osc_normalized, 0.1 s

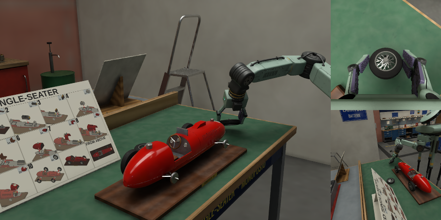R 716 -1 59, 36 -38 -85, -74 -67 -1, 83. Base. Camera 106 1239 508, 58 -76 -29, -80 -60 -1

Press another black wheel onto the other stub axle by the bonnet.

[-0.074, -0.021, 0.006, 0.042, 0.029, -0.095, -0.20, 0.000, 0.000, 0.000]
